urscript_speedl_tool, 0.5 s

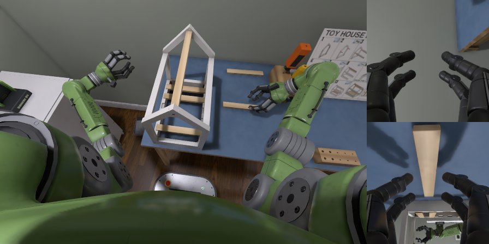R 339 597 394, -56 83 8, -13 0 -99, 44, tips 18 -30 147, 18 30 146, -18 30 146, -18 -30 147. L -262 494 559, 74 0 67, 0 100 0, 40, tips 18 28 146, 18 -28 146, -18 -28 147, -18 28 147. Base. Camera 644, 0 90 44, 100 0 0

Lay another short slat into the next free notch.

speedl(in_tool([0.023, 0.002, 0.038, 0.00, 0.00, 0.00]), a=5) # right
rq_move(166) # right
set_thumb([0.000, 0.000, 0.000]) # right
set_index([0.000, 0.000, 0.000]) # right
set_middle([0.000, 0.000, 0.000]) # right
set_ring([0.000, 0.000, 0.000]) # right
speedl(in_tool([0.000, 0.000, 0.000, 0.00, 0.00, 0.00]), a=5) # left
rq_move(174) # left
set_thumb([0.000, 0.000, 0.000]) # left
set_index([0.000, 0.000, 0.000]) # left
set_middle([0.000, 0.000, 0.000]) # left
set_ring([0.000, 0.000, 0.000]) # left
set_base([0.000, 0.000, 0.000])
